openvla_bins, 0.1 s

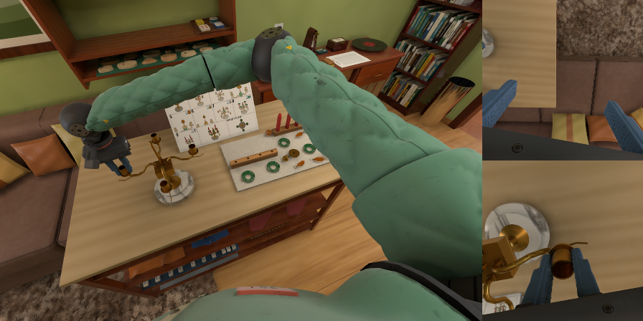R -392 31 650, 3 64 77, -91 33 -24, 24. L -711 -115 315, 3 63 77, -99 15 -8, 110. Base. Head -9 50. Camera 706, -3 -63 -78

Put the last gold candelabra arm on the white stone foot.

128 129 128 128 128 128 0 128 128 128 128 128 128 255 128 128 128 128 128
